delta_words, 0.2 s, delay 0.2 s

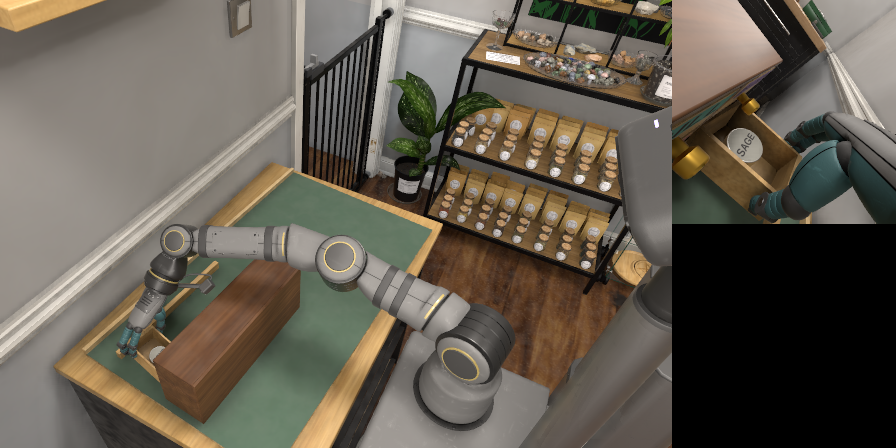R -318 847 554, -14 99 -9, -51 -15 -85, 53, tips 14 7 105, 17 73 105, 4 73 105. Base. Camera 939, 5 68 74, 100 -7 0

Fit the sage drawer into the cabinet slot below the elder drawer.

R right 4 down 6 near 7 tipnear 2 ccw 3 tipright 4 close 15t500525496i499485499m500490499 B500500500
